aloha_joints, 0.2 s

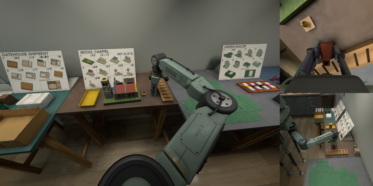R joints 61 98 -86 86 98 -95 -38, 767 -166 870, 0 0 -100, 90 -44 0, 38. Torso joints 610. Base. Head -5 43. Camera 239 -7 1345, 73 -7 -68, -9 -100 0
[1.063, 1.709, -1.495, 1.510, 1.707, -1.650, -0.660, 0.31, 0.610, 0.000, 0.000, 0.000, -0.089, 0.746]

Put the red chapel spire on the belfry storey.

[1.064, 1.709, -1.495, 1.511, 1.707, -1.650, -0.659, 0.00, 0.610, 0.000, 0.000, 0.000, -0.088, 0.746]
